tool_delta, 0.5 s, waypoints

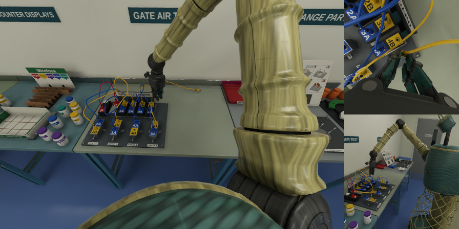R -91 541 679, -6 99 9, 74 -2 67, 15. Base. Head -30 46. Camera 670, 0 72 69, 100 0 0

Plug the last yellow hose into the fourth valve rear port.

R522479527502521490485 B500500500 E501500
